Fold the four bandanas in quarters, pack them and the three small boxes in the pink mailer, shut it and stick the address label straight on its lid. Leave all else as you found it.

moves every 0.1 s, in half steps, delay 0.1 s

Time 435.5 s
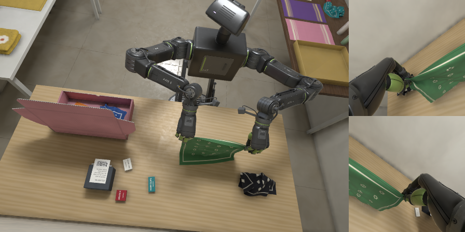C564 R538711325500600490493490401000t513545624i522550626m503552626r487547622l472549609e475672396 L608713314499599490508510599000t514459624i522450626m504451626r487453621l472451610e678679377

R503546551513500499500 L504546553513500499500
R503546551513500499500 L504544553513500499500
R506544552513500499500 L506544552515500498500
R504546553515500498500 L506544552515500498500
R504544553515500498500 L504544553513500499500e511506508
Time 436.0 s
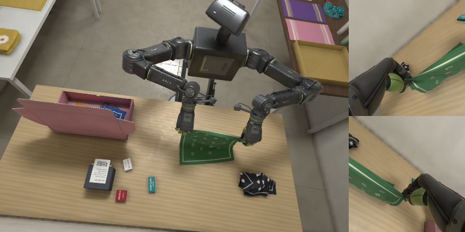C564 R539724339500600503492503400000t513545624i522550626m503552626r487547622l472549609e471676397 L609726329500600503508497600000t514459624i522450626m504451626r487453621l472451610e683683379

R504542553513500499500e494506506 L503542555513500499500e511508508
R503540555513500499500 L504538557513500499500e513512507
R506538556513500499500 L504538557513500499500
R507538558513500499500 L506538556513500499500
R504536557513500499500 L505536554513500499500
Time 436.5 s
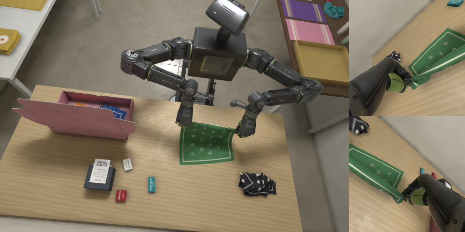C564 R540735354501599515492515401000t513545624i522550626m503552626r487547622l472549609e469678399 L610737344501599515507485599000t514459624i522450626m504451626r487453621l472451610e686686381

R503528546511500499500 L503528546511500499500
R502518533506500499500 L502518533508500498500
R503508517 L503508517
R500500504502500499500
L501498502
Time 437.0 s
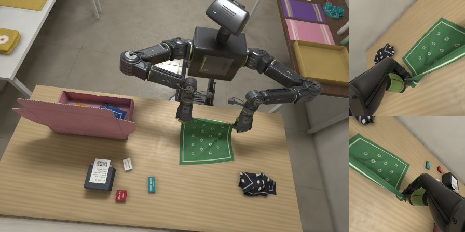C564 R541740362502598521492521402000t513546624i522550626m503552626r487547622l472549609e468680399 L611742351502598521507479597000t514459624i522449626m504451626r487453621l472451610e687688381

hold
hold
R500496504
R505486513
R508474523 L500502504
R509466529 L501504506
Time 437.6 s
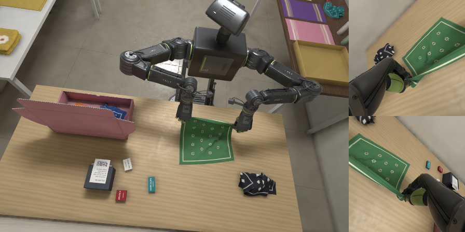C564 R542738363502598521492521402000t513546624i522550626m503552626r487547622l472549609e468679400 L611742351502598521507479597000t514459624i522449626m504451626r487453621l472451610e687688381

R510464526 L502504503
R508476514 L500502500
R503490496501498502500 L501502497
R497498474 L500502491
R495502457500500500500e505502493 L498500485
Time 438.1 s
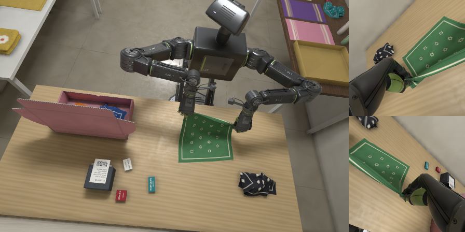C564 R543733366501598521493521402000t513546624i522550626m503552626r487547622l472549609e469677399 L611744351502598521507479597000t514459624i522449626m504451626r487453621l472451610e687689381

R494504448e509502491 L499500482
R494504444 L500500479
R493504447 L499500478
R492506449500500500500 L498500476
R495510455 L498502476e492498493
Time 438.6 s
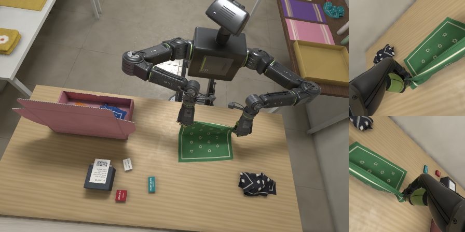C564 R542734351501598521493521403000t513546624i522550626m503552626r487547622l472549609e472678396 L611744345502598521507479597000t514459624i522449626m504451626r487453621l472451610e685690380

R496514456501500502500 L500506475500502500500e493496495
R497516458503500501500 L499508473503500501500e491506491
R498520460 L501512472e490512490
R497524461502502499500 L500514470502500499500e490508490
R497526463 L500514470e487508489
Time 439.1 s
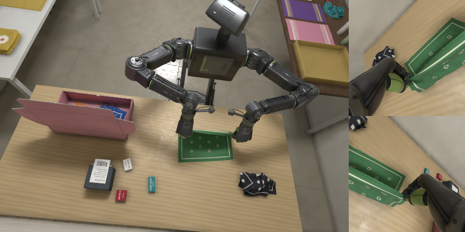C564 R541738340501597523493523403000t513546624i522550626m503552626r487547622l472549609e475681392 L610746338502597523507477597000t514459624i522449626m504451626r487453621l472451610e683690378

R498520471500500500500 L501512477e492506493
R499512482 L500508484501500502500
R499506494500500500500
hold
R498498501
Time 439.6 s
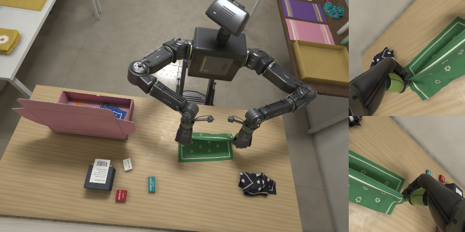C564 R541744333501597524493524403000t513546624i522550626m503552626r487547622l472549609e478684389 L610750332502597524508476597000t514459624i522449626m504451627r487453621l472451610e681692376

hold
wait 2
L500498500
R500502496502498499500 L500502496502498499500
R499510487 L500506491
R496518477504496500500 L499512487504496500500
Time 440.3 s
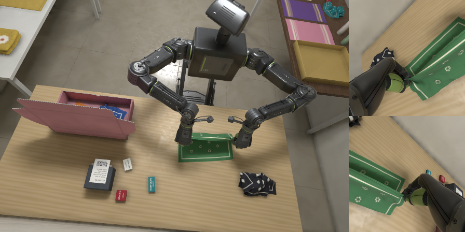C564 R541744332501597525493525403000t513546624i522550626m503552626r487547622l472549609e478684388 L610750332502597525507475597000t514459624i522449626m504451627r487453621l472451610e681692376

R496524472507494501500 L499514482506494499500
R497526470507492501500 L499516482506492499500
R498526471506494499500 L499518482506492499500
R499524473504494500500 L499518482506494499500
R496526472504494500500 L497518483504494500500
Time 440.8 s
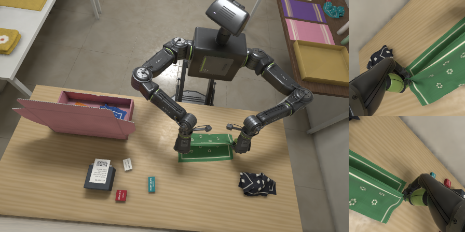C564 R540751323500595531499531405000t513546624i522550626m503552626r487547622l472549609e483690383 L610755326501595531501469595000t514459624i522449626m504451627r487453621l472451610e676694372

R497528474506494499500 L497520483505494502500
R497528474507496501500e525514484 L499520482507496501500
R497528474507498501500 L501520481507498501500
R498528476507500501500 L500522484507498501500
R496530477507500501500 L498522485507500501500
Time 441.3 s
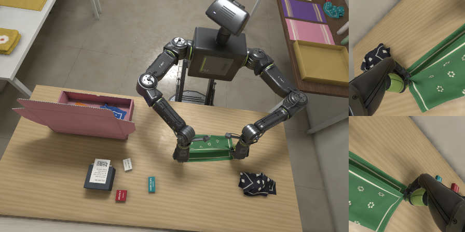C564 R540760316499593538503538407000t513546624i522550626m503552626r487547622l472549609e490695378 L609761321499593537497463593000t514459624i522449626m504451627r487453621l472451610e672698369

R497530479507500501500 L498522485506500499500
R497524483504500500500 L500518488504500500500
R497516490503500501500 L501512493504500500500
R498506497 L499504498
hold
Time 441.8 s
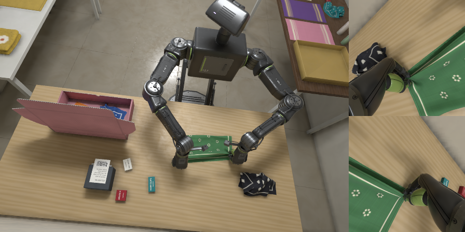C564 R539766311499591543503543410000t513546624i522550626m503553626r487547622l472549609e496699375 L609766318499591543497457590000t514459624i522449626m504451627r487453621l472451610e668701368

hold
hold
hold
hold
hold
hold
L501498502
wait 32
R499498498 L500498496
